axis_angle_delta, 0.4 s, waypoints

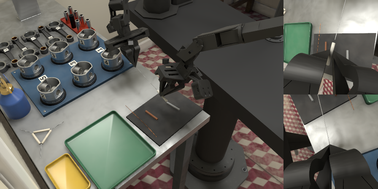R 395 -105 75, -1 34 -94, 100 0 -1, 0. L 392 71 78, 41 -21 -89, -91 -1 -42, 6. Camera 714 523 659, -33 -60 -72, -86 51 -4

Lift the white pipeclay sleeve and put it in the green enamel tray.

right position: 0.1 0.5 0.0
left position: 0.0 0.0 0.0; rotation: 0.83 0.46 0.32 0.2; gripper: 0.1
